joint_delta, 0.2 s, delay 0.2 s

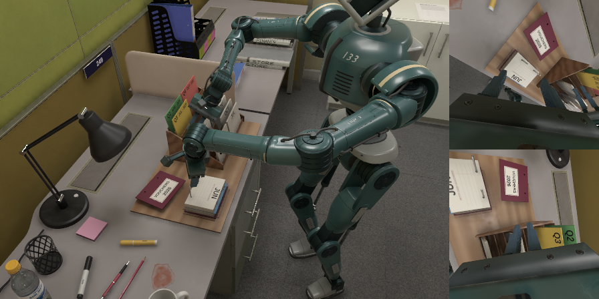R joints 76 44 -94 104 46 -64 9, 553 -173 202, 55 3 -83, 75 -46 48, 13. L joints 85 20 -93 59 -78 67 -145, 606 76 229, 8 -34 -94, -3 -94 33, 70. Torso joints 467. Base. Camera 703 883 1047, -18 -72 -67, -96 26 -2

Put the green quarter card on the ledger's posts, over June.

R539546562335840501217500 B500500500
